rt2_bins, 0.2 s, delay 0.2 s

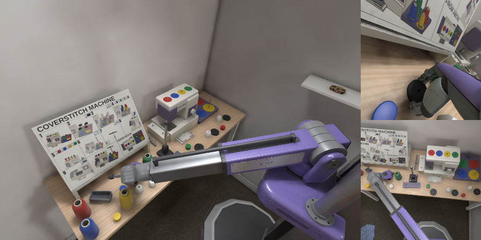R 666 374 15, 0 0 -100, 59 -81 0, 53, tips 15 13 122, 24 81 123, 6 80 123, -9 31 76, -18 31 68. Base. Camera 203 705 921, 41 -63 -66, -79 -61 8

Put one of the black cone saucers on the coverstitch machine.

0 129 127 133 128 128 128 152 128 128 128 128 128 128 128 128 128 128 128 127 128 127 126 128 128 128
